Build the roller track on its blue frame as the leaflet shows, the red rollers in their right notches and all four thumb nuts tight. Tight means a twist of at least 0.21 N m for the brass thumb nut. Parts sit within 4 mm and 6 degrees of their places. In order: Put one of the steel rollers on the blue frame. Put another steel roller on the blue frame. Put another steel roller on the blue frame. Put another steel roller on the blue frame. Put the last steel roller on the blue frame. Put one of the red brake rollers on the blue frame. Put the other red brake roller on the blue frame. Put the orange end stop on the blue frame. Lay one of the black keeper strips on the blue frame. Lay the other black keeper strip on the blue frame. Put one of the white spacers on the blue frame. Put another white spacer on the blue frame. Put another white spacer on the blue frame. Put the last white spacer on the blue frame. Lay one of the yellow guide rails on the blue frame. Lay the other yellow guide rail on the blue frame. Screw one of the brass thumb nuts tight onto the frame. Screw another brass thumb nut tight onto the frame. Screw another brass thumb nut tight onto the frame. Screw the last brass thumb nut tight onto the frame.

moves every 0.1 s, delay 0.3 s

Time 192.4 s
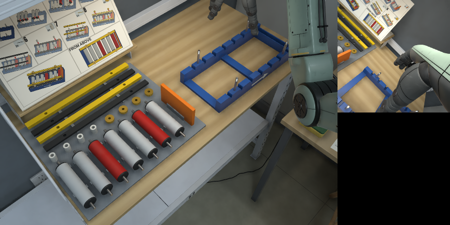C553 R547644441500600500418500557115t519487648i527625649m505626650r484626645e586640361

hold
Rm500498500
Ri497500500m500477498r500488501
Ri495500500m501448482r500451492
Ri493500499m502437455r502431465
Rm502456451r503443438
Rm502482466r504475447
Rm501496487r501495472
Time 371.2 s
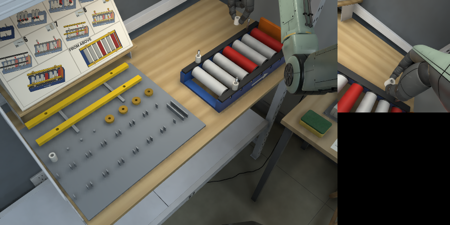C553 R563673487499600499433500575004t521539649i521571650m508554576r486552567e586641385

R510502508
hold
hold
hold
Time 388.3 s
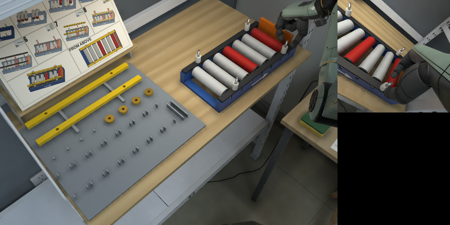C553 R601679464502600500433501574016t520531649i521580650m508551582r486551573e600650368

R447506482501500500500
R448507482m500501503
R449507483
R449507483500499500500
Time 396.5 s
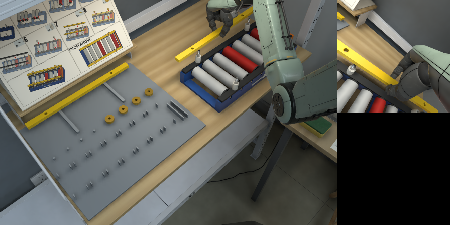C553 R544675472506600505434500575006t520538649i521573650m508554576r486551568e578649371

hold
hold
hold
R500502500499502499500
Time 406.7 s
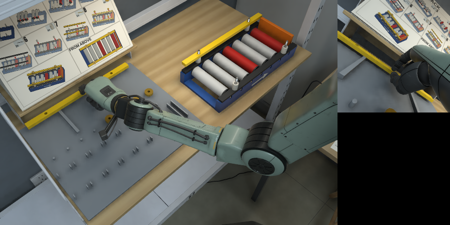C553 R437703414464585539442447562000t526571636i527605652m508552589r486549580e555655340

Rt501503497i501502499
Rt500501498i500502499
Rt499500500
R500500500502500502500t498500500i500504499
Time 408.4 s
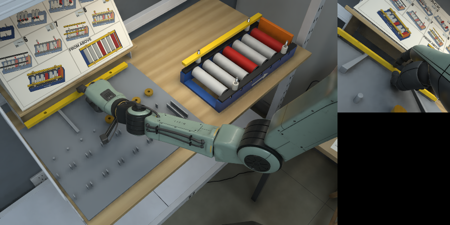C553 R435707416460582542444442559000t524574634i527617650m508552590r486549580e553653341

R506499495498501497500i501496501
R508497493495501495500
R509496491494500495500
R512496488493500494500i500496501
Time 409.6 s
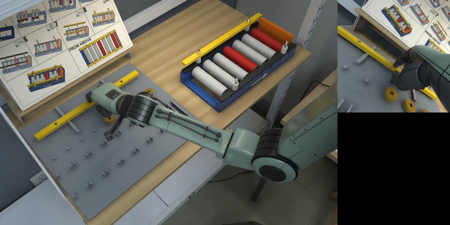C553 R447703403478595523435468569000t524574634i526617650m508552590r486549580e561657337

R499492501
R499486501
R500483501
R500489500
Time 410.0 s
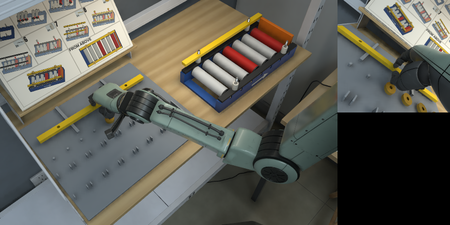C553 R450702401482597519434474570000t524574634i526616650m508552590r486549580e562657336

hold
hold
hold
R499498502499500499500t496459514i494494500
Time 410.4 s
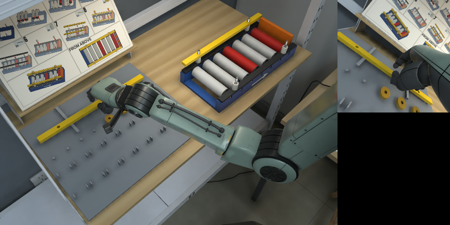C553 R450696401482597519434474570000t524574634i526615650m508552590r486549580e561657337

R497496503i494491500
R495495504498501497500i496489500
R494496505497501495500t499481502i499489500
R491496507497501495500t499483501i499489500
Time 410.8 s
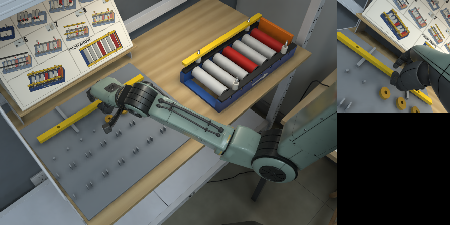C553 R449696401483597519434475570000t523565639i524613650m508552590r486549580e561656337

R490497508497501494500t499491500i499489500
R490498509496501493500t499500500i500490500
R489498509496501493500t500508500i500490500
R489499509496501493500t501509500i501489500
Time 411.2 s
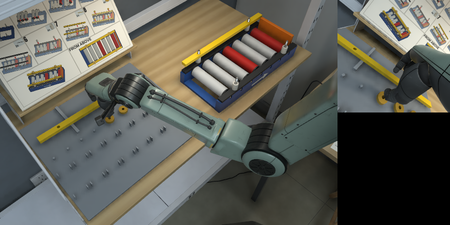C553 R447694403489598515433481572030t520526649i520598650m508552590r486549580e554654340

R489499509496501493500t500504500i500494500
R490499508497501495500t500503500i501495500
R491499507498501497500t500502499i500496499r500500499
R494500505499501498500t500501500i500498500r500499500
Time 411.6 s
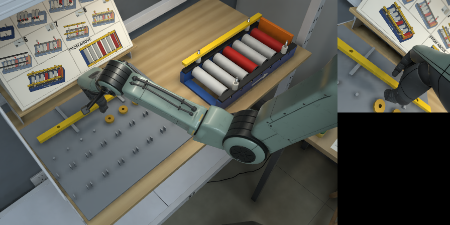C553 R442694407500600509433493574021t519529649i520585650m508552589r486549580e543649346

R495499504i500499500
Rt500504499i501496499m500500499r500500499
R499499501t500501500i500499500m499500500r500501500
Ri500501500
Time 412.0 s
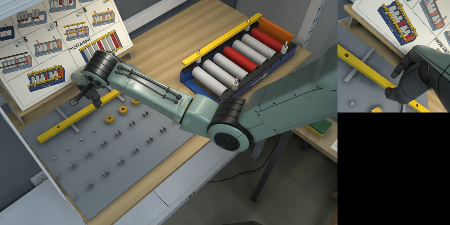C553 R439694410506600506434500575015t520532648i520580650m508552589r486548579e536644350

Rm500500501r500500501
R500501500
R501505500
R501510500
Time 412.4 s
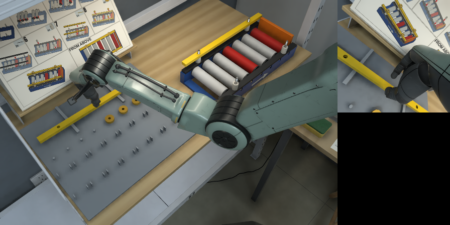C553 R438694410506600506434500575014t520533648i521579650m508552589r486549579e535643350

R501513500
R501514500
R501512500
R500508500
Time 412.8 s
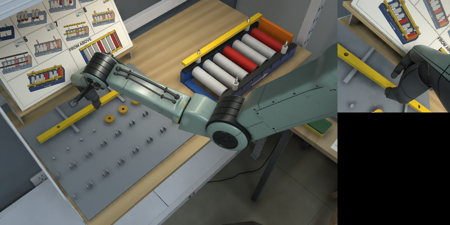C553 R438697410506600506434500575014t520533649i521580650m508552590r486548580e535643350

R500504500
hold
hold
hold
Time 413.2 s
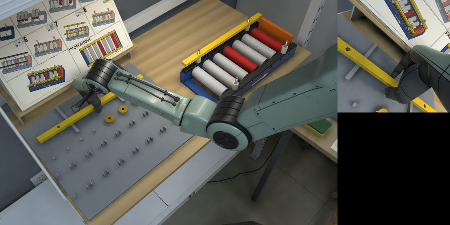C553 R438701410506600506434500575014t520533649i521580650m508552590r486548580e536644350

Rt500504500i500498500
Rt500505500i500497500
Rt500505500i500496500
Rt500504500i500496500
Rt500504500i500496500
Rt500499500i501496500
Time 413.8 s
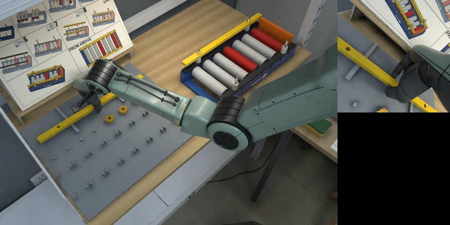C553 R438702410506600506434500575011t520536649i521578650m508552590r486548580e536644350

Rt500502499i500498499m500500499
Rt501507498i501495498m500500497r500500497
Rt501510497i501494498m500499496r500500496
Rm500500496
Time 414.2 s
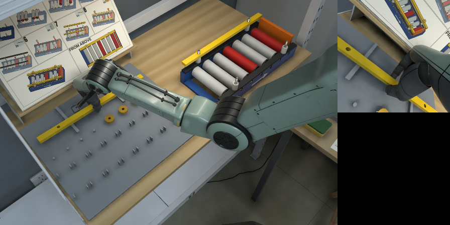C553 R438701410506600506434500575007t520537649i521574650m508552590r486548580e536644350

R500494500t500508498m500500496r500500497
R500483500t500507498i501493498m500500496r500500497
R506473502m500500496r500500497
R516467504m500500496r500501497
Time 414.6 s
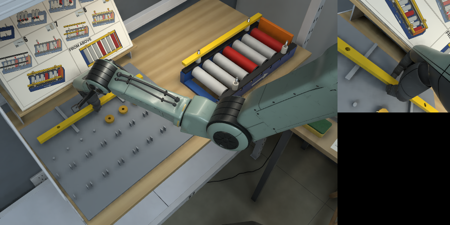C553 R438701410506600506434500575005t520540648i521574650m508552585r486549576e536644350

R529468507m500500496r500501497
R542475510
R550480511t501507498m500501497r500501497
R552482512
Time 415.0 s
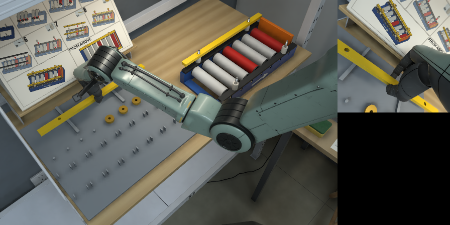C553 R443689412506600506434499575005t519540648i521574650m508552580r486549572e538645350

R552482512
R552483512m500501499r500501498
R553487512
R554494513
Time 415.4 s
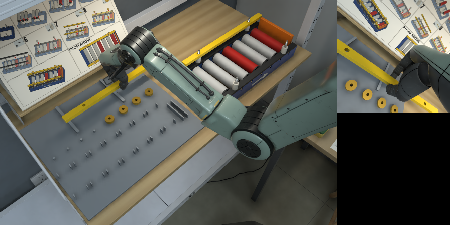C553 R464680417505600506434499575005t519540648i521574650m508553577r486550569e550651348

R555499513
R555500513
R555501512
R555501512
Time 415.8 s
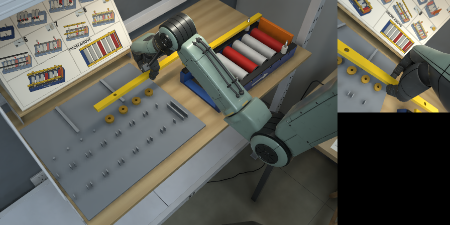C553 R487675422505600506434499575006t519540648i521574650m508554576r486551567e563655346

R555500513
R554500513
R554500512
R554501512
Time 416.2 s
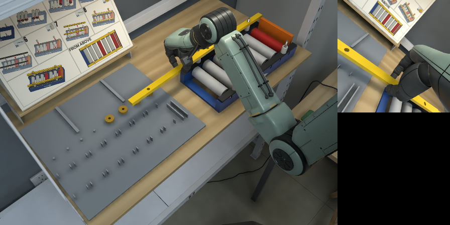C553 R511676427505600506434499575006t519540648i521574650m508554576r486551567e574658342

R554500512
R554500513
R553500513500500499500
R553500512t502507499
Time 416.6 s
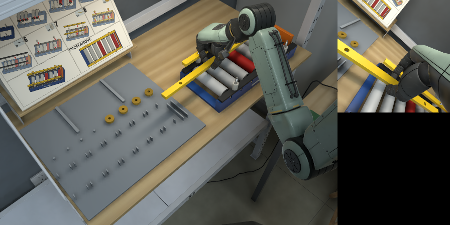C553 R535676433505600506434499575006t519540648i521574650m508554576r486551567e581659339

R552500512
R550500512
R543500510
R534500508
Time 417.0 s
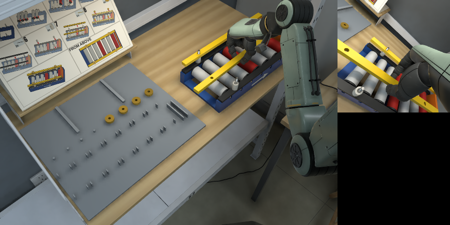C553 R559676438505600506434499575006t520540648i521574650m508554576r486551567e585659340

R523501505
hold
R501500500
R499499500
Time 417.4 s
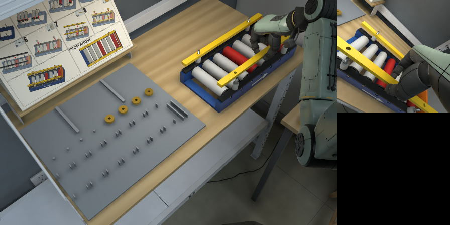C553 R576676443505600506434499575006t520540649i521574650m508554576r486551567e588659344

hold
R500501500
R500504500499500499500
R500505499
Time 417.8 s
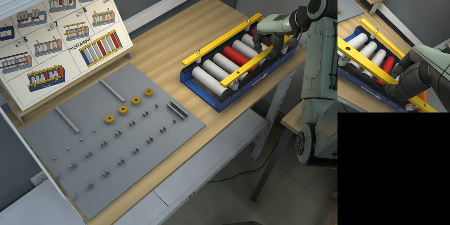C553 R578676443506600506434500575006t520540649i521574650m508554576r486551567e589659345

R500504500
R500504500
R500505500
R500504500
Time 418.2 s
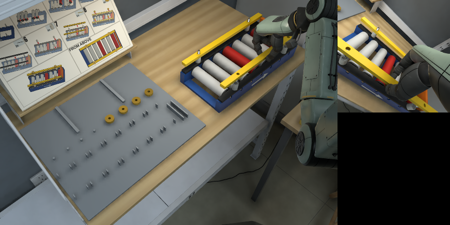C553 R578678443507600505434501575006t520540649i521574650m508554576r486551567e589659344

hold
hold
R500506499
R501512499
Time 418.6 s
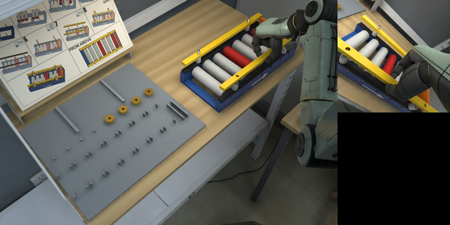C553 R578680443507600505434501575006t520540649i521574650m508554576r486551567e589659344

R501513499
R501510500
R500505500
hold
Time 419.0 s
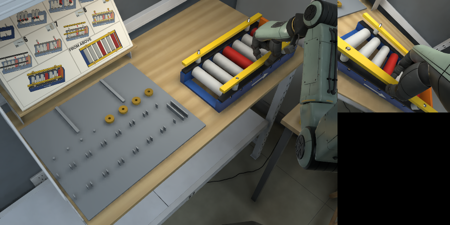C553 R578683443507600505434501575006t520540649i521574650m508554576r486551567e588659342

hold
hold
Rt500504499i500496499
Rt499500500i500499500
R500499500t500499500i500501500
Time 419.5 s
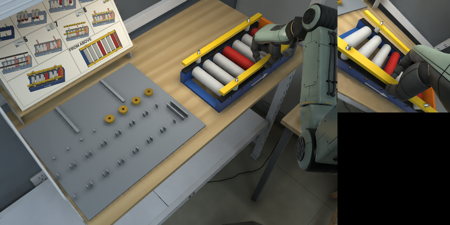C553 R578685443507600505434501575006t520539649i521575650m508554576r486551567e588659341

R500498500
R500498500t500499500i500501500
R500496500i500501500
R500489500t501497500i500503500
R498481500
R488478498499501501500t500496500m500499505r500498505
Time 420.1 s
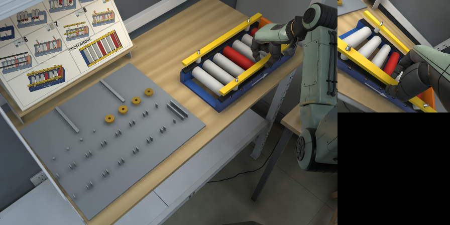C553 R578684443507600505434501575009t520538649i521576650m508554576r486551567e588659341

R476480496i499500500m500498509r500497507
R463489494499501501500i499500500m500498509r500498509
R454499492t499500500m500500506r500499507
R450504491500501501500t499500500m500499504r500500505
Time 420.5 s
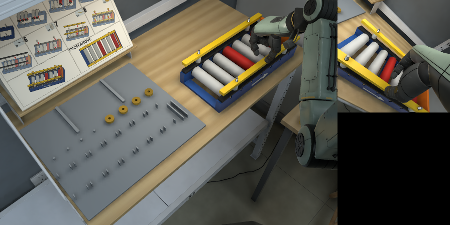C553 R574676442506600504434501576013t521534649i521579650m508553579r486550570e588659344

R450503492500502501500m500500503
R450503492499502502500m499501503
R450504492r500500501
R450504492500501502500
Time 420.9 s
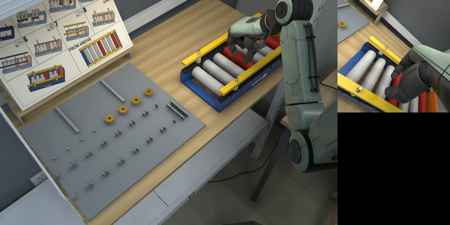C553 R554676438506600504436501577013t520533649i520579650m508551587r486548579e585659342

R450503492
R450503492500501502500
R450504492
R451508492499501502500
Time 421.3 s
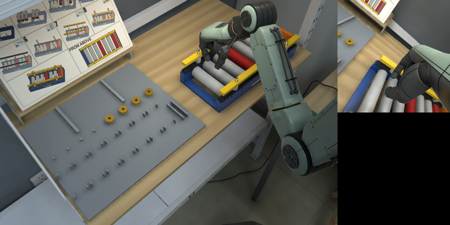C553 R532677435504600502438501578014t520533649i520579650m508553589r486548580e581659342

R452512492
R454518493500501502500
R457522493500502502500
R460523493
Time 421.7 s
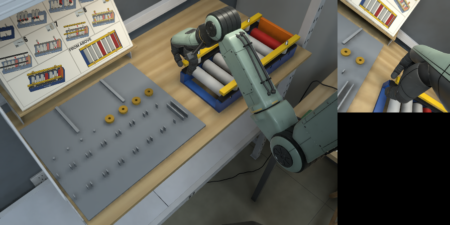C553 R510680431503600501439501579014t520533649i520579650m508553590r486548580e575658344

R464522494500501501500
R470518495500501502500
R477514496
R488508498500500501500
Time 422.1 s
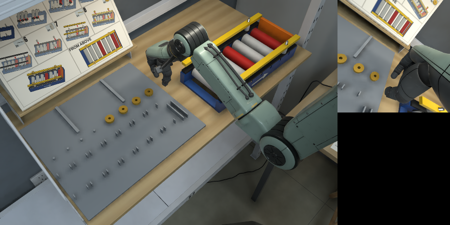C553 R491690428502600501441501581014t520533649i520579650m508553590r486548580e568657345

hold
hold
hold
R500505501t500498500i500502500
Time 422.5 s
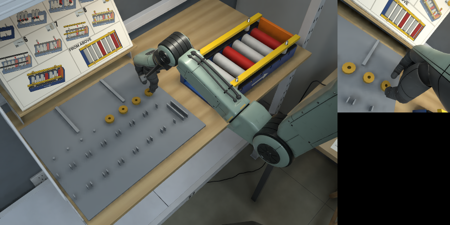C553 R482695426501600500441500581014t520533649i520579650m508553590r486548580e564656346

R500511501t500495500i499505500
R501514500499500501500t500494500i499506500
R501514500
R501512501
